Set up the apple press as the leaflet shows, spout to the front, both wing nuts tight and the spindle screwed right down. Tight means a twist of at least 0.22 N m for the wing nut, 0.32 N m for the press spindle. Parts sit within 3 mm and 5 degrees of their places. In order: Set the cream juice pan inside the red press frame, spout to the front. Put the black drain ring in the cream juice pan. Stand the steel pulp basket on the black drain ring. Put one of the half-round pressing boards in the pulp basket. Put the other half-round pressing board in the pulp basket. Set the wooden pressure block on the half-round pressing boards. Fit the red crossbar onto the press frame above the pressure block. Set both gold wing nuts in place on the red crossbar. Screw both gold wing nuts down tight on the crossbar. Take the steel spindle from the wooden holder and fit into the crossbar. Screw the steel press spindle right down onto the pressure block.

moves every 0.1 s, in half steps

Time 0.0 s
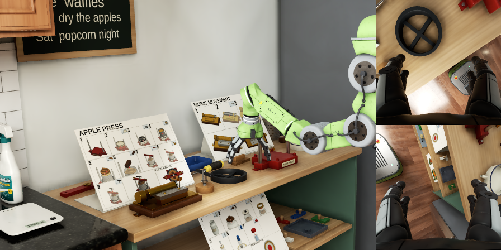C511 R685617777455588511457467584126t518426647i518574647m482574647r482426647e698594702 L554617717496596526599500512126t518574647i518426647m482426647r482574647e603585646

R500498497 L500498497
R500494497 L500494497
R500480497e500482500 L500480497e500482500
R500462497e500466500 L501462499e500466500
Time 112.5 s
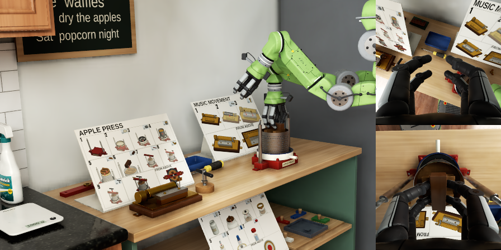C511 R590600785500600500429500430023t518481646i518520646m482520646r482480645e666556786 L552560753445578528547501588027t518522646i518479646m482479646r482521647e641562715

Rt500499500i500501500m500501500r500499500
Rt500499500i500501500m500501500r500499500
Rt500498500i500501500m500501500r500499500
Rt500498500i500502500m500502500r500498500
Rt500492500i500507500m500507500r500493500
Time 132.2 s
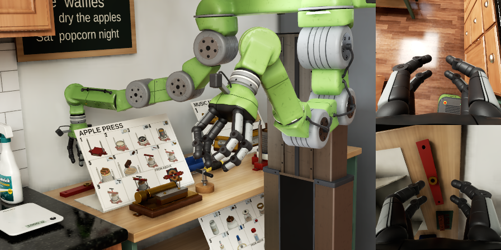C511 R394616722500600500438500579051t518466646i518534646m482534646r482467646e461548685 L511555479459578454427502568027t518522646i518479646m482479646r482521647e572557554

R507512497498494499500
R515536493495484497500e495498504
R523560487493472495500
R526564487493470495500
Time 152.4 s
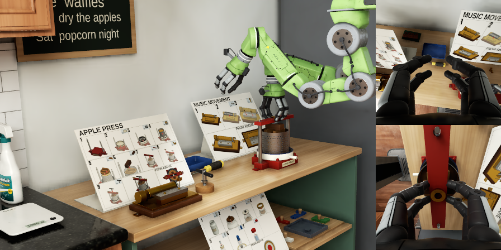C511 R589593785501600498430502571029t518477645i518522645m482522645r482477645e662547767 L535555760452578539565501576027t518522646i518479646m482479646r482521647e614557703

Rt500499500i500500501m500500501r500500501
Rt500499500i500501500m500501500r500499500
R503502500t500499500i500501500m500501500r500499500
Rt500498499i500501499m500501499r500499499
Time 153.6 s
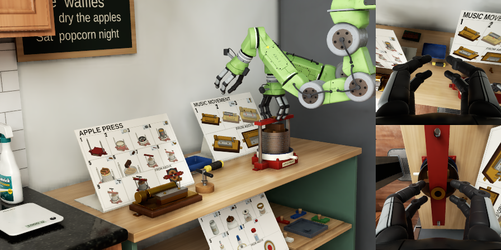C511 R590590785501600498430502571048t518468646i518532646m482532647r482468646e662545767 L535555760452578539565501576027t518522646i518479646m482479646r482521647e614557703

R503456500
R503454500
R503460500
R503478500
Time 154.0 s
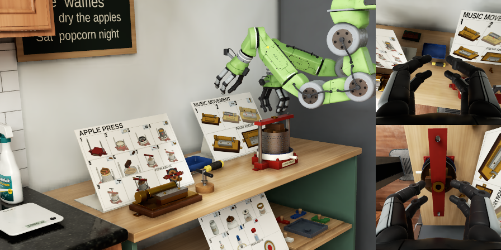C511 R590582785501600498430501571047t518468646i518532646m482532647r482468646e662540767 L535555760452578539565501576027t518522646i518479646m482479646r482521647e614557703

R503490500
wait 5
R503498500
hold
hold
hold
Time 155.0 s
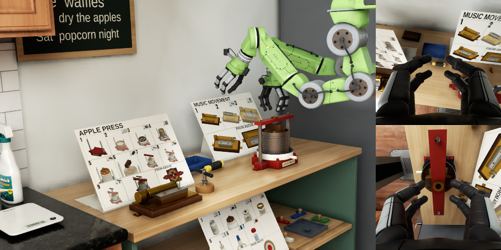C511 R589582785501600498430502571047t518468646i518532646m482532647r482468646e662539768 L535555760452578539565501576027t518522646i518479646m482479646r482521647e614557703

R505500519500508500500t500505500i500495500m500495500r500505500
R507502540502516501500t500511500i500489500m500489500r500511500
R510504560502526507500t500512500i500488500m500488500r500512500
R513504572503536512500t500504499i500493499m500493499r500507499
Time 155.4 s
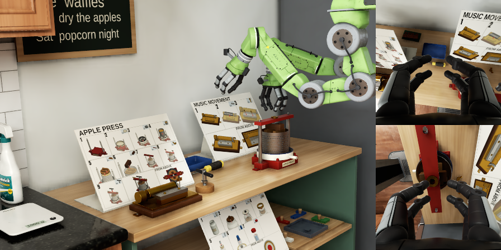C511 R590582792499600499437500578030t518477647i518523646m482524647r482476647e662539770 L535555759452578539565501576027t518522646i518479646m482479646r482521647e614557703

R516504585506550522500t500516494i500477491m500477491r500523491
R515504592508562529500t500501500i500499500m500498500r500501500
R517508593507568528500t500511497i500486495m500485495r500514495e533544520 Le499498502
R515510592503572522500t500494503i500509504m500509504r500491504
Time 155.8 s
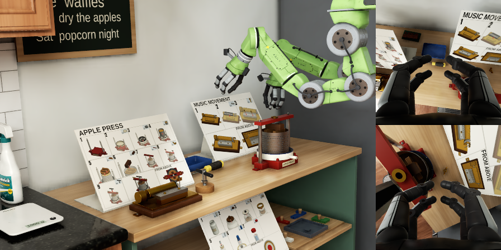C511 R592584810483598506474490596012t518485645i518513644m482512644r482487644e669546775 L535555760452578539565501576027t518522646i518479646m482479646r482521647e614557703

R511518591497572508500t500496502
R508524592488572493500i500509504
R506542588481570483500
R504558581481568478500
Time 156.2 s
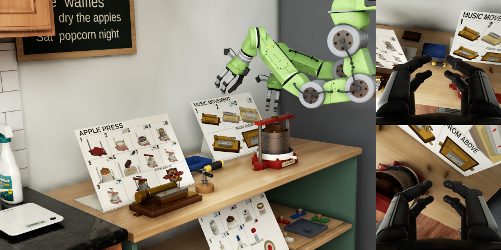C511 R594589829489599506524497597021t518481646i518518646m482518646r482481646e664543784 L536555760452578539565501576027t518522646i518479646m482479646r482521647e614557703

R506574565486560482500
R508586549493550490500
R509592527498530496500
R506588512500512500500
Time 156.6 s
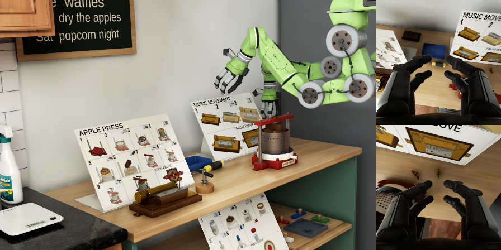C511 R594604840500600500555500584022t518481647i518519647m482519646r482481646e657541794 L535555760452578539565502576027t518522646i518479646m482479646r482521647e614557703

R503576502
R501564498
R500552497
R500540497502500501500
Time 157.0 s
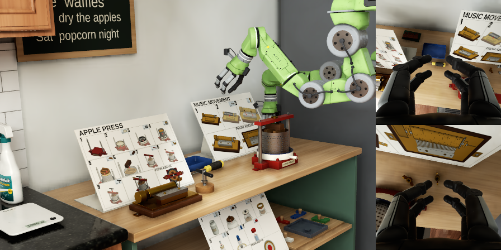C511 R595621841500600500557500582022t518481647i518519647m482519646r482481646e656547795 L536555760452578539565501576027t518522646i518479646m482479646r482521647e614557703

R501522498
hold
hold
hold
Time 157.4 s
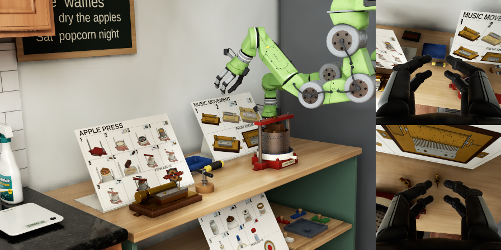C511 R595624841500600500557500582022t518481647i518519647m482519646r482481646e656548795 L535555760452578539565501576027t518522646i518479646m482479646r482521647e614557703

hold
hold
R501498498
hold
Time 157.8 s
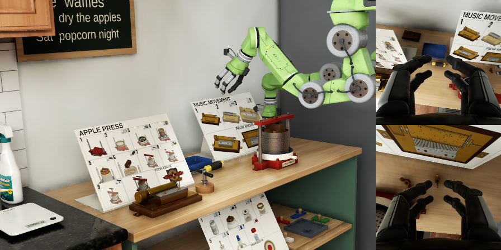C511 R594624841500600500557500582022t518481647i518519647m482519646r482481646e656548795 L535555760452578539565501576027t518522646i518479646m482479646r482521647e614557703

hold
hold
R502514497
R500530497
R500540497
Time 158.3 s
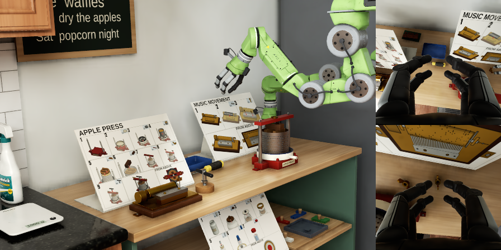C511 R594628840500600500557500582022t518481647i518519647m482519646r482481646e655549795 L536555760452578539565501576027t518522646i518479646m482479646r482521647e614557703

R500538497
R502534497
R502528497
R501524498
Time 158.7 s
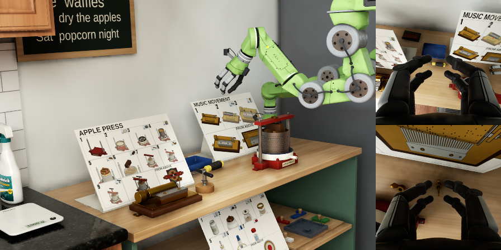C511 R594635840500600500557500582022t518481647i518519647m482519646r482481646e654551796 L535555760452578539565501576027t518522646i518479646m482479646r482521647e614557703

R503524500
R504520498
R503514500
hold
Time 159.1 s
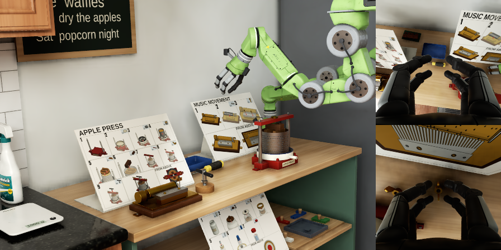C511 R594639840500600500557500582022t518481647i518519647m482519646r482481646e653552796 L535555760452578539565501576027t518522646i518479646m482479646r482521647e614557703

R504502498
hold
R502498497
Rt500503500i500497500m500498500r500502500
Rt500505500i500495500m500496500r500504500
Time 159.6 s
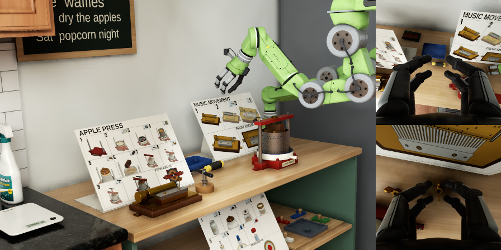C511 R594639840500600500557500582021t518481647i518518647m482519646r482481646e653552796 L535555760452578539565501576027t518522646i518479646m482479646r482521647e614557703

Rt500505500i500495500
Rt500505500i500495500m500496500r500504500
Rt500505500i500495500m500496500r500504500
Rt500505500i500495500m500496500r500504500
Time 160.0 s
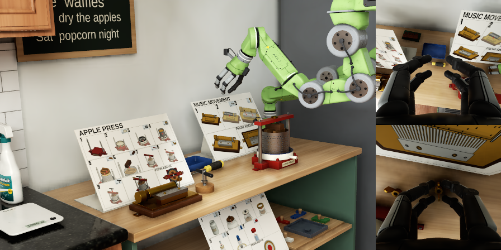C511 R594639840500600500557500582009t518488647i518513647m482514646r482486646e653552796 L535555760452578539565501576027t518522646i518479646m482479646r482521647e614557703

Rt500505500i500495500m500496500r500504500
Rt500505500i500494500m500496500r500504500
Rt500505500i500494500m500496500r500504500
Rt500500499i500499499m500496500r500504500
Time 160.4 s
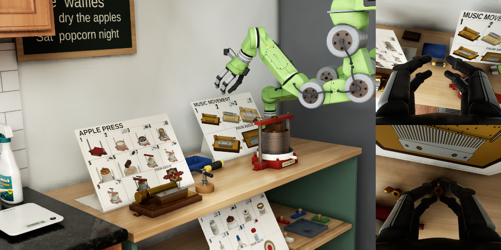C511 R594639840500600500557500582001t518492647i518509648m482510646r482490646e653552796 L535555760452578539565501576027t518522646i518479646m482479646r482521647e614557703

Rt500499499m500495500r500504500
Rt500504499i500495498m500499500r500501500
Rt500517493i500477489m500481490r500519490
Rt500529483i500461474m500465475r500535475
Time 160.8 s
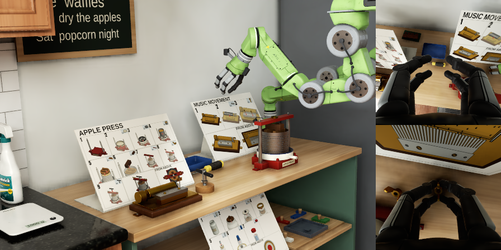C511 R594639840500600500557500582000t518493647i518508647m482508647r482492647e653552796 L535555760452578539565501576027t518522646i518479646m482479646r482521647e614557703

Rt500535475i500452460m500456463r500544463
R503488500r500543465
R506478499m500458465r500542466
R515464504500502503500
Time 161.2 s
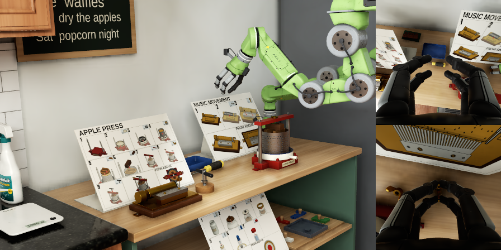C511 R594637840500600500557500582000t518495646i518507647m482507645r482494645e654552796 L535555760452578539565501576027t518522646i518479646m482479646r482521647e614557703

R527452508504502505500
R540434513506504509500
R548424516509506512500
R553414520511508516500
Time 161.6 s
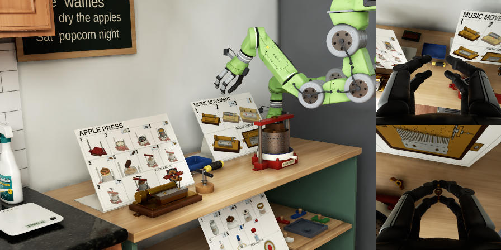C511 R600625843494600505559500581000t518495646i518507647m482507645r482494645e664553791 L535555760452578539565501576027t518522646i518479646m482479646r482521647e614557703

R555410520514508518500
R557408521515510519500
R556410522517512521500
R554410521520512520500
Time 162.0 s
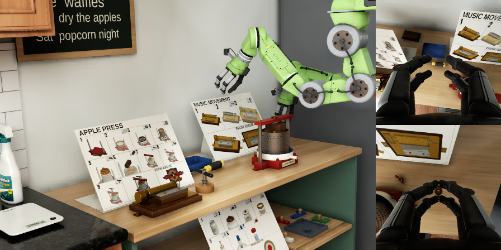C511 R611606848480597517565500576000t518495646i518507647m482507645r482494645e679555784 L536555760452578539565501576027t518522646i518479646m482479646r482521647e614557703

R555410520520510520500
R555408520520510520500
R554408521520512520500
R554410521520512520500
